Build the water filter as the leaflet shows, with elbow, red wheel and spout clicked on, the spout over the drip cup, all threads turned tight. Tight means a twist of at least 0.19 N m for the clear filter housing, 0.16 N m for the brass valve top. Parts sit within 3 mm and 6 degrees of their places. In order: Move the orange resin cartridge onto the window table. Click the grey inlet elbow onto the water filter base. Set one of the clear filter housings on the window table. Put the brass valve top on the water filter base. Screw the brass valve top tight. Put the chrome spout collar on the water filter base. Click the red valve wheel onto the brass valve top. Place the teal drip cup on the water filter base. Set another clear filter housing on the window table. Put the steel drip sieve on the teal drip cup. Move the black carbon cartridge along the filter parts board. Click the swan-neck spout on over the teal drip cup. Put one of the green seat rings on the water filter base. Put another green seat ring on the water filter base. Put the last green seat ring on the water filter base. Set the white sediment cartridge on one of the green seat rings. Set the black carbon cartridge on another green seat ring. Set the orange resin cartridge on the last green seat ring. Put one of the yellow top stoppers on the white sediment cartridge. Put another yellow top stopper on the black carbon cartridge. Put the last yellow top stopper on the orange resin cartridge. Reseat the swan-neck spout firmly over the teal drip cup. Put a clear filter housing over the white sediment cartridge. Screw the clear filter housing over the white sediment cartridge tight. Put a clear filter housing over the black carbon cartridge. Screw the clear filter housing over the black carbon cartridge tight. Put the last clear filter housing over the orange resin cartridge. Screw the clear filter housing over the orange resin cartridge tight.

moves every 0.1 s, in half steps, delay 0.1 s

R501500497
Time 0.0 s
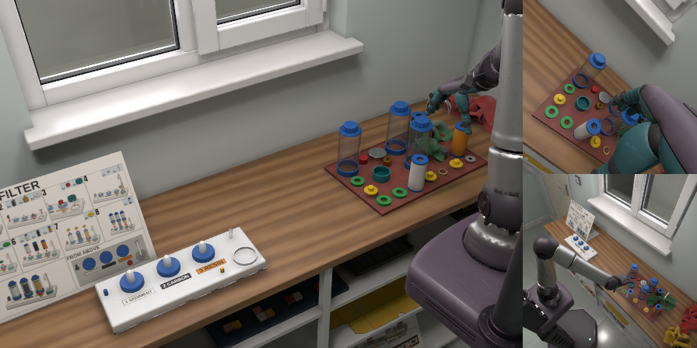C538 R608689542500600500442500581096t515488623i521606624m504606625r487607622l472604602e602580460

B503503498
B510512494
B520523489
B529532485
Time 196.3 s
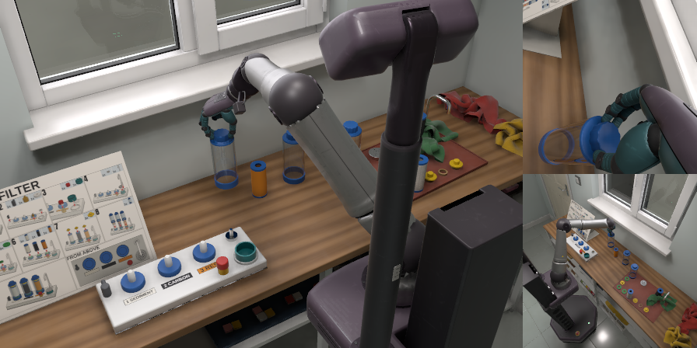C538 R463710563504599517401501517034t515521625i524570625m506571626r490543556l478542551e510631472

R492552493501498502500e483518510
R497532495
R498516497
R502504499
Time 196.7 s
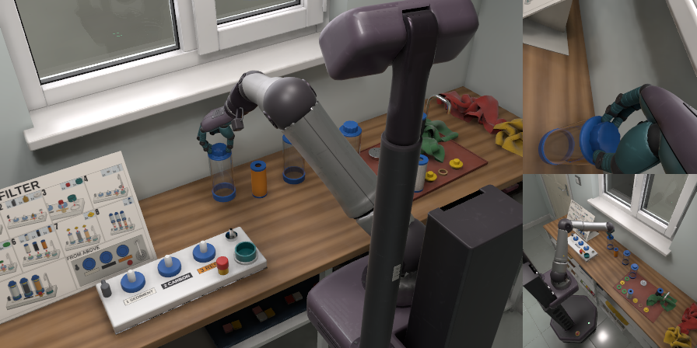C538 R462718562503598517401500516034t515521625i524570625m506571626r490543556l478542551e508633473

hold
hold
hold
hold
hold
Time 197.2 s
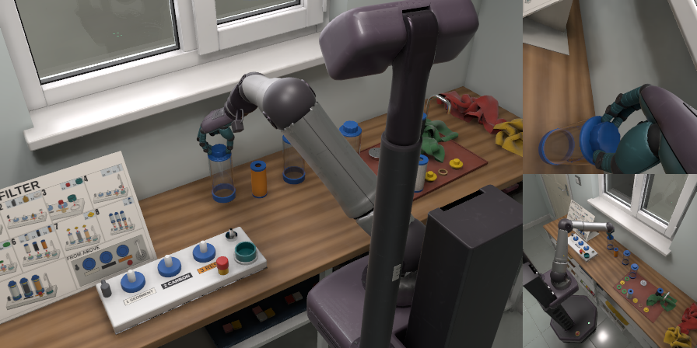C538 R462718562503598517401500516034t515521625i524570625m506571626r490543556l478542551e508633473

R504496500
hold
R505498502
R504498500t501512497
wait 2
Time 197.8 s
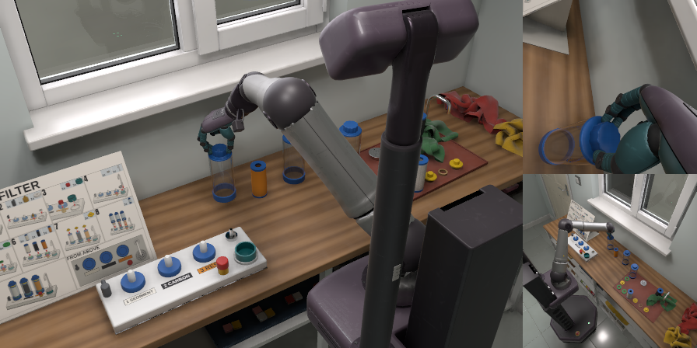C538 R462718562503598517401500516034t515521624i524570625m506571625r490543556l478542551e508633473

hold
R502512499
R502524499
R502532499499500503500
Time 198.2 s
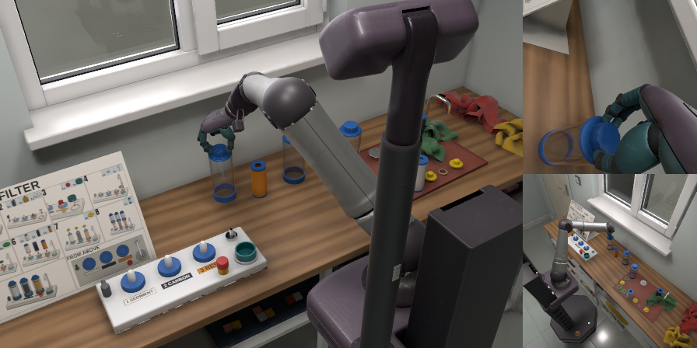C538 R462718562503598517401500516034t515521624i524570625m506571625r490543556l478542551e508633473

R501530497
R502518499
R502508499
hold
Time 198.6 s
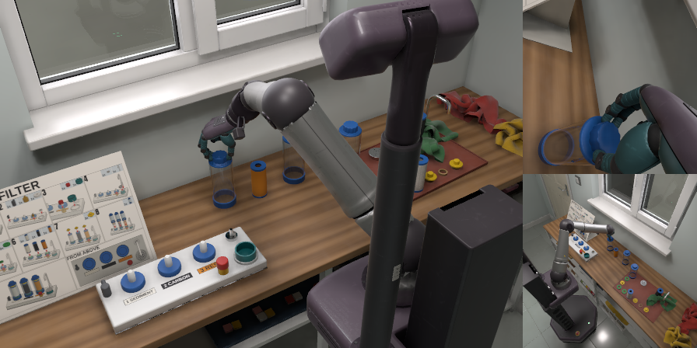C538 R462724562502599517401499516034t515521624i524570625m506571625r490543556l478542551e507634475

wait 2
Rt500509499i499497499m500494498
R503496498t500503500i500499500m500498500
Rt500499500i500501500m500501500
Rt500497500i500504500m500503500
Rt500495500i500505500m500505500
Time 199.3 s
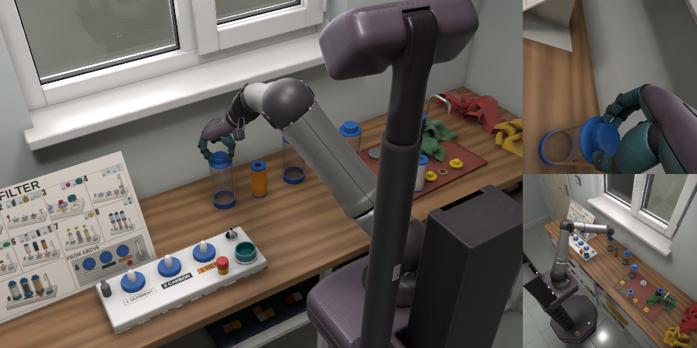C538 R462724562502599517401499516038t515519624i523571625m506573626r490543556l478542551e507634475

Rt500491500i500510500m500510500r500498504l501498503
R503498501t500495500m500508500r500499504l501497504
Ri500505500m500504500r500498507l500499504
Rl500499502
